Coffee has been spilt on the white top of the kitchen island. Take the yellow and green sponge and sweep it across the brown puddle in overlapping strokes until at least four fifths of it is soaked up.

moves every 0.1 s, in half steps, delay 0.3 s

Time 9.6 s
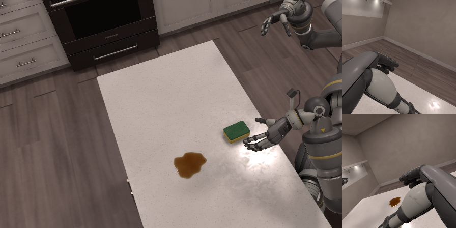C553 R580766540491533406403474500081t513490603i518589604m503590605r489590602l476588586e637831594 L538756419423550539548505588080t513510603i518411604m503411605r489410602l476412586e602798377

hold
R503490499e512486512 L503492499e491502505
R506472496501500503500e531456523 L508474497501500503500e480496510
R509454495e545430526 L511456496e477482511
R508446497501500503500e548420520 L509448495e480466510
R502450501500500500500e544424514 L501448498500500500500e480458510
R494460504e538432509 L492456503e483462512
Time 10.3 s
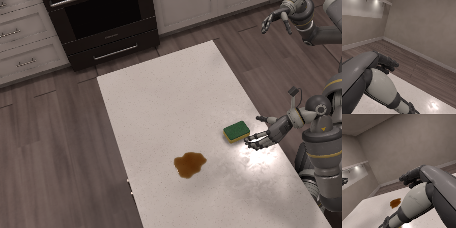C553 R582758539491533406404472500081t513490603i518589604m503590605r489590602l476588586e642822598 L539749418422549540548505588080t513510603i518411604m503411605r489410602l476412586e598796378

R491472505499500497500e537442502 L491470505499500497500e486474516
R492488503499500497500e536460499 L491488505e484494524
R495502502e522482501 L493500506499500497500e485508522
hold
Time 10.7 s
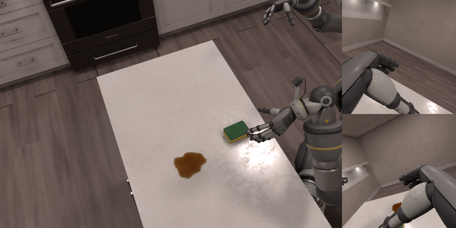C553 R581750539491533406404473500081t513490603i518589604m503590605r489590602l476588586e650807600 L539741418423550539548505588080t513510603i518411604m503411605r489410602l476412586e595789381

hold
R501494498500500500500
hold
Lt500501500i500498500
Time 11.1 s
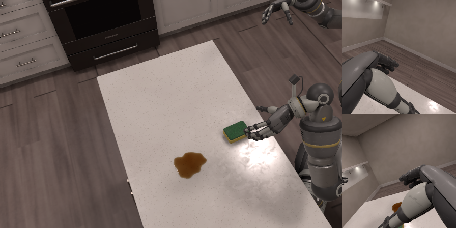C553 R580751540491533406403474500081t513490603i518589604m503590605r489590602l476588586e653805600 L537742419423551539548505588080t513510603i518411604m503411605r489410602l476412586e593790384

R499502502 Lt500507497i500492496m500495498r500498499
Lt500514493i500488493m500490494r500492496l499496497
Lt499517489i500483489m500483488r500486492l499491493
Lt500514489i500485489r500485490l498485486
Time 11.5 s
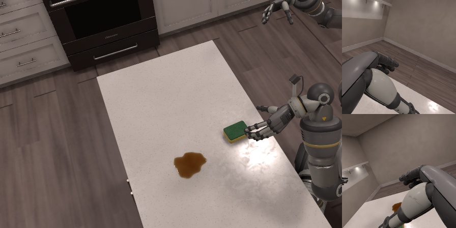C553 R580751540491533406403474500081t513490603i518589604m503590605r489590602l476588586e653804600 L537741419423551539548505588080t513512603i518410604m503409605r489409602l476412586e593789384

Li500489491m500491493l499487488
Lt500504496m500494496r500494495
Li500497496r500495496
Lr500497497l499497496
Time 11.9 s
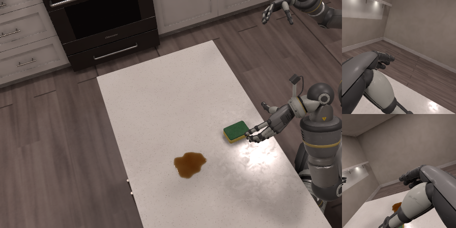C553 R580751540491533406403474500081t513490603i518589604m503590605r489590602l476588586e653805600 L538741419423551539548505588080t513530591i518393594m503393593r489394592l475400576e593789384

L497502501l499497496
L489514510496506500500
L475534526490512498500
L460560543485520495500e517528501
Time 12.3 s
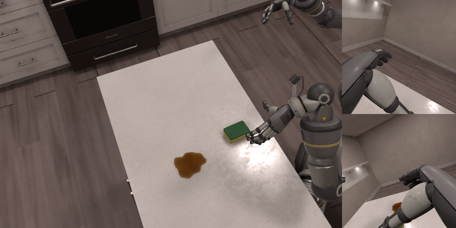C553 R580751540491533406403474500081t513490603i518589604m503590605r489590602l476588586e653805600 L537742419423551539548505587080t512531589i518390590m503389591r489389588l475397572e593789384

L450586558481528493500e529536500
L450612569480534491500e537546502
L459634578478538490500e543550503
L475654581480542491500e555554501
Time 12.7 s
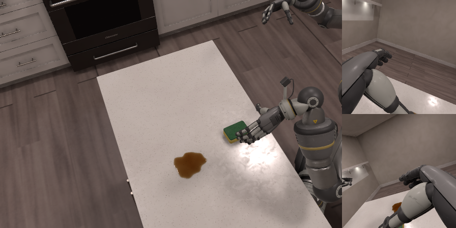C553 R580751540491533406403474500081t513490603i518589604m503590605r489590602l476588586e653805600 L530754427431558544560512579080t512531589i518390590m503389591r489389588l475396572e596795384

L495664582482544491500e567552498
L517662577486544491500e572544497
L536652568492542494500e574536497
L546634557496536494500e571528496
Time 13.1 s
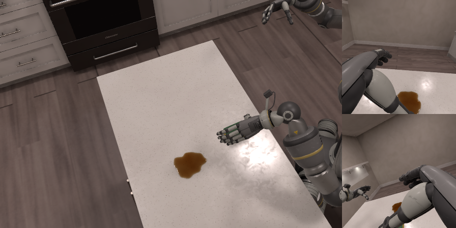C553 R580751540491533406403474500081t513490603i518589604m503590605r489590602l476588586e653805600 L524786445450569552582517555080t512531589i518390590m503389591r489389588l475396571e607806384

L548608545498530495500e559518497
L543578531499522497500e546510497
L531550519499512497500e528506498
L514522509
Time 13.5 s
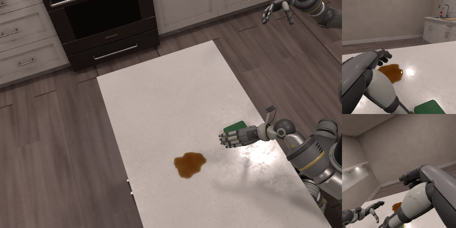C553 R580751540491533406403474500081t513490603i518589604m503590605r489590602l476588586e653804600 L534814457469574560594515531080t512531589i518390590m503389591r489389588l475396571e622812384

L503506504500502500500
hold
hold
L498508514500494500500t500499500i500501501m500501501r500501501l500501502
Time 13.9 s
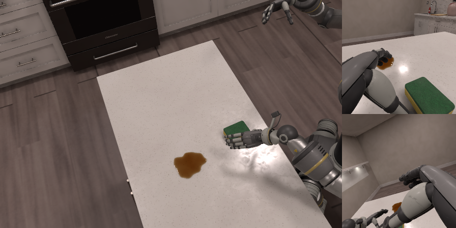C553 R580751540491533406403474500081t513490603i518589604m503590605r489590602l476588586e653805600 L538821460473574561596514525080t512532589i518390590m503389591r489389588l474396571e626813384

L496518531500488500500t500496503i500504503m500505503r500504504l501502503
L495530548500482500500t500497501i500501501m500502500
L493536557500480500500t500493505i500503502m500502501r500503502
L492540549t500499501m500501502
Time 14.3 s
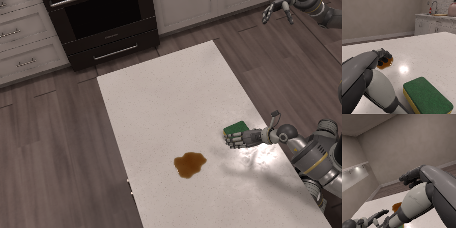C553 R580751540491533406403474500081t513490603i518589604m503590605r489590602l476588586e653805600 L537823463470574560595514529080t512530590i518391591m503391592r489391589l475397572e624817387

L492540536500496500500t500501500i500500501m500499500r500502501l500501501
L492536523t500497502i500503502m500502501r500504503l501502503e501516522
L495530515t500500501i500501501m500503502r500503502l501503503e500508513
L497518507t500497503i500505504m500505504r500504503l500503503
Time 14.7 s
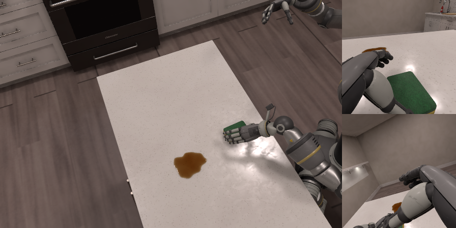C553 R580751540491533406403474500081t513490603i518589604m503590605r489590602l476588586e653805600 L535831473465574557592514538080t512527593i518394592m503393594r489394592l476399575e623828400

Lt500498502m500504504l500502502
Lt500497502i500505503m500505503
Lt500496502i500505503m500505503r500503502l500502502
Lt500493504i500507505m500507505r500506504l500505504
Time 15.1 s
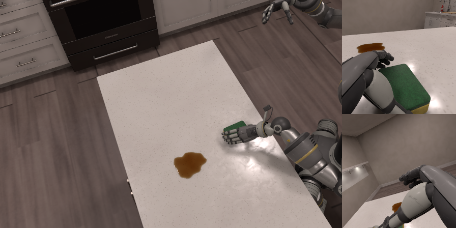C553 R580751540491533406403474500081t513490603i518589604m503590605r489590602l476588586e653805600 L535836475465574557592514538080t512524595i517397596m503397597r489398595l476402578e623829402

Lt500491506i500509506m500509506r500509505l500507506
Lt500491505i500511506m500511505r500510505l500509506
Lt500492504i500507504m500506503r500510503
Lt500492503i500506502m500505501r500504502l500505503
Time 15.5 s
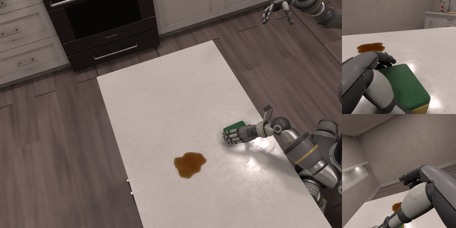C553 R580751540491533406403474500081t513490603i518589604m503590605r489590602l476588586e653805600 L535835475465574557592514538080t512517600i517405601m503405602r490404599l476407582e623829402

Li500505501m500505500r500504501
Lm500505500
Lt500490503i500503501m500502501r500507500l500501501
Lt500481504i500507502m500504502
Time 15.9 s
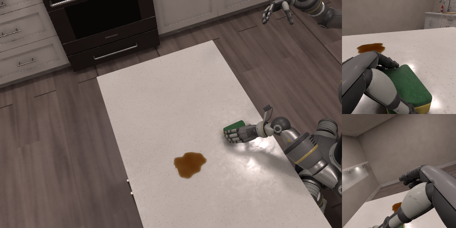C553 R580751540491533406403474500081t513490603i518589604m503590605r489590602l476588586e653805600 L535835475465574557592514538080t513511603i517414605m504411605r490411602l477416588e623829402

L499500502t500474504i500512502m500506501l500502501
L499488502m500507500r500505500l500502501
L498474499t499484501i500508501m500505500
L494460495t499490501i500505500r500505501l500503501
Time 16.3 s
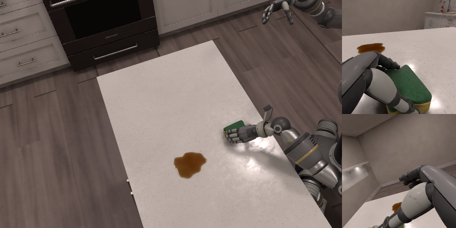C553 R581751540491533406403474500081t513490603i518589604m503590605r489590602l476588586e653805600 L535835475465574557592514538072t514501606i517419607m504414606r490415602l477417588e623829402

L488454492t499497500i500501499m500501500r500505501
L485460491t499501500i500499499l500502501
L486474491t499503499i500498499m500499499
L493486497t499503500i500498500m500499500r500504500
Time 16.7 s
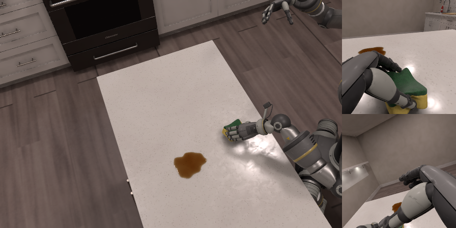C553 R580751540491533406403474500081t513490603i518589604m503590605r489590602l476588586e653805600 L533828474465574557592514538061t514495607i517424607m504418606r489418602l477420590e619828401

Lt499502500
Lr500504500
Lt499498500
Lt500498500i500500499
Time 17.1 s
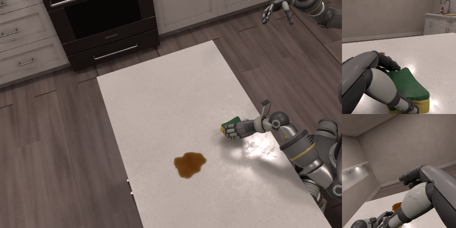C553 R580751540491533406403474500081t513490603i518589604m503590605r489590602l476588586e653805600 L532824473465574557592514538074t513504605i517419606m504417606r489419602l477420590e616826401

hold
Lm500499500
Lr500504500l500501501
L490500498t499496501m500500499
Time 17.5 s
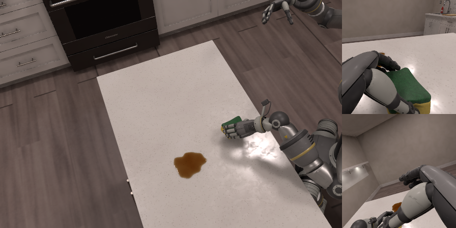C553 R580751540491533406403474500081t513490603i518589604m503590605r489590602l476588586e653805600 L532824473465574557592514538077t513507604i517419605m504417606r489419602l477420590e616826401

L471502495500498500500
L448502493
L423502490502498501500e453488511
L404502488502496501500e444484516
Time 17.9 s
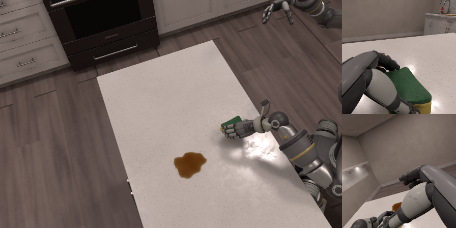C553 R581751540491533406403474500081t513490603i518589604m503590605r489590602l476588586e653805600 L529824473465574557591514538078t513508604i517418605m504416605r489420602l476421590e614826401

L396504486502496501500e441486523
L394504485502496501500e441486527
L394504485502494501500e442484530
L400508486504494502500
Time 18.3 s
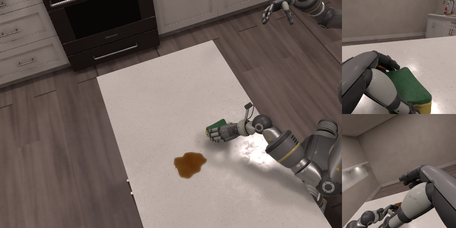C553 R580751540491533406403474500081t513490603i518589604m503590605r489590602l476588586e653804600 L510825470463573557590514540078t513508604i517418605m504416605r489420602l476421590e603823405

L415520488
L434532491
L454538494
L471540495
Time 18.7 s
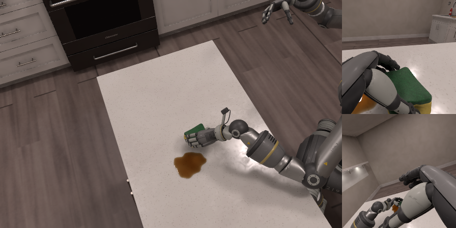C553 R580751540491533406403474500081t513490603i518589604m503590605r489590602l476588586e653804600 L487828467461572557589513543078t513508604i517418605m504416605r489420602l476421590e592820411

L481536498
L486528498
hold
L497508501
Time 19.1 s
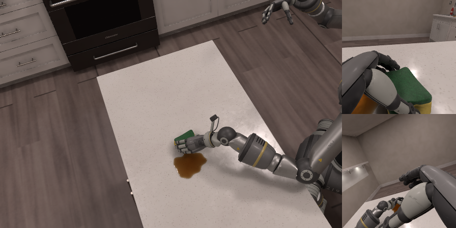C553 R581751540491533406403474500081t513490603i518589604m503590605r489590602l476588586e653804600 L481835466461572557589514543079t514508604i517418605m504416605r489420602l476421590e589820415

hold
hold
L510504483
L523504465
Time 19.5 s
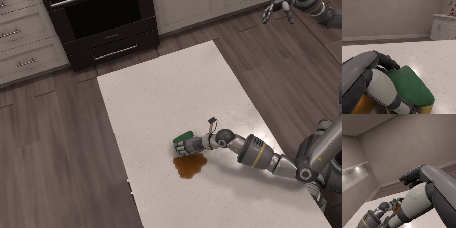C553 R581751540491533406403474500081t513490603i518589604m503590605r489590602l476588586e653805600 L480836466461572557589514543080t514509604i517417605m504416605r489420602l476421590e589821416

L535504446
L542504434i500503501l500501500
L545504428e547482429
L545504428e549478430
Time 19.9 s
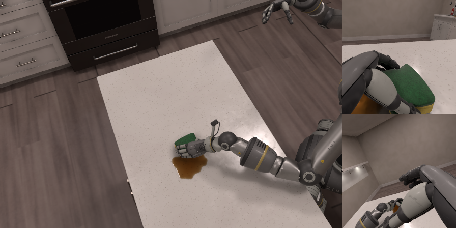C553 R580751540491533406403474500081t513490603i518589604m503590605r489590602l476588586e653805600 L485836458461572557589514543080t514509604i517417605m504416605r490420602l477422590e593820410

L547504429499498497500e549476434
L543504432
L524504434
L502504439500500500500
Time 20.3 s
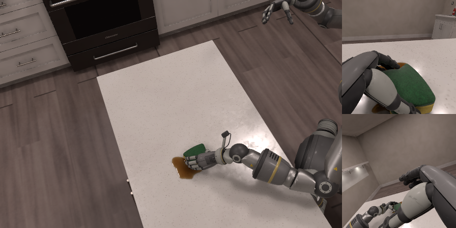C553 R580751540491533406403474500081t513490603i518589604m503590605r489590602l476588586e653805600 L494836445460572557589514544080t514509604i517417605m504416605r490420602l477422590e603816396

L475504459
L456504486
L449504520
L450502549
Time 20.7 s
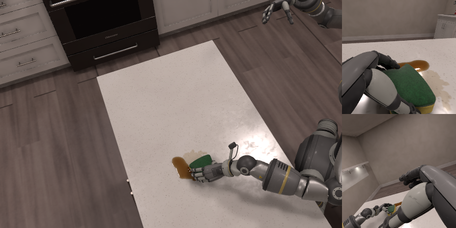C553 R581750540491533406403474500081t513490603i518589604m503590605r489590602l476588586e653805600 L493836433460572557589514544080t514509604i518417605m504416605r489421602l477422590e606811389

L453504566
L455504572
L455504572
L454504569
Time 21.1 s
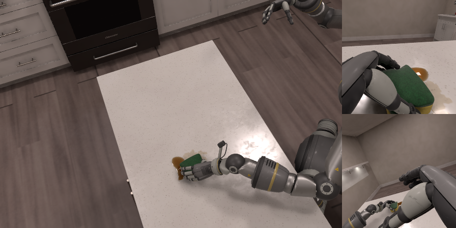C553 R581751540491533406403474500081t513490603i518589604m503590605r489590602l476588586e653805600 L484836441460572557589514544080t514509604i518417605m504416605r489421602l476422590e596813398

L450504554
L447504532
L454504498
L470504466e479472492
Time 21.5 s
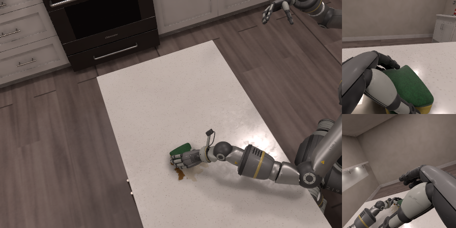C553 R581751540491533406403474500081t513490603i518589604m503590605r489590602l476588586e653805600 L474836454460572556589514544080t514509604i518417605m504416605r489421602l476422590e586816411

L499502442e505476462
L524502430e527486442
L540504428
L544504430
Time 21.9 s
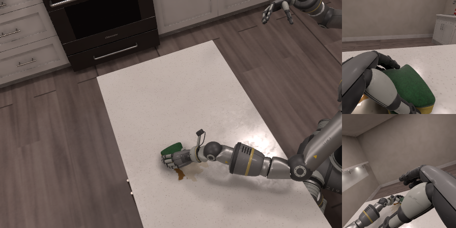C553 R580751540491533406403474500081t513490603i518589604m503590605r489590602l476588586e653804600 L468836449460572557589514544080t514509604i518417605m504416605r489421602l476422590e582811411

L544504430
L547504429
L547504429
L545502433
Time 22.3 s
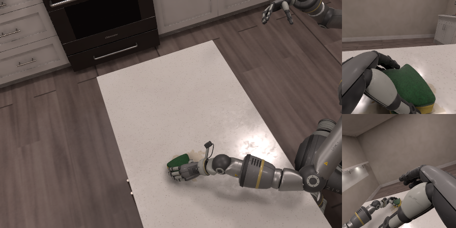C553 R580751540491533406403474500081t513490603i518589604m503590605r489590602l476588586e653805600 L477836434460572556588514544080t514509604i518417605m504416605r489421602l476422590e591808397

L536498446
L526494464
L514496480
hold
